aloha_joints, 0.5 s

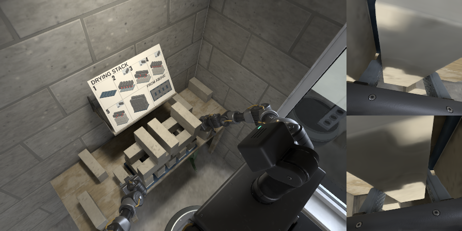R joints 33 43 -81 58 -3 -9 76, 565 -425 769, 60 11 -79, -17 99 0, 60. L joints 35 23 -89 69 4 -46 86, 558 178 770, 61 1 -79, -1 100 1, 60. Torso joints 934. Base. Camera 124 297 2068, 38 -41 -83, -67 -74 5
[0.613, 0.397, -1.548, 1.197, 0.068, -0.806, 1.503, 0.54, 0.584, 0.750, -1.417, 1.018, -0.048, -0.163, 1.334, 0.54, 0.934, 0.000, 0.000, 0.000]

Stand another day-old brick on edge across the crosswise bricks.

[0.666, 0.539, -1.372, 1.652, -0.182, -1.115, 1.572, 0.46, 0.695, 1.011, -1.378, 1.528, -0.213, -0.412, 1.439, 0.45, 0.937, 0.000, 0.000, 0.000]
